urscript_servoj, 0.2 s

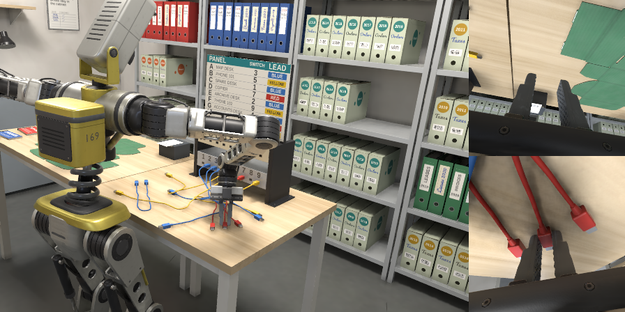R joints 86 58 -124 111 84 -80 -157, 280 -322 19, -37 -23 -90, 52 -85 0, 15. L joints 72 100 -81 129 76 -53 24, 379 379 185, 49 -9 -87, 18 98 0, 29. Torso joints 442. Base. Camera -805 -940 647, 84 46 -30, 50 -86 7
servoj([1.5011, 1.0167, -2.1710, 1.9421, 1.4621, -1.3885, -2.7384]) # right
rq_move(220) # right
servoj([1.2549, 1.7520, -1.4053, 2.2533, 1.3192, -0.9330, 0.4112]) # left
rq_move(188) # left
set_torso([0.442])
set_base([0.000, 0.000, 0.0000])

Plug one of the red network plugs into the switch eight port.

rq_move(255) # right
set_base([0.000, 0.000, 0.0002])
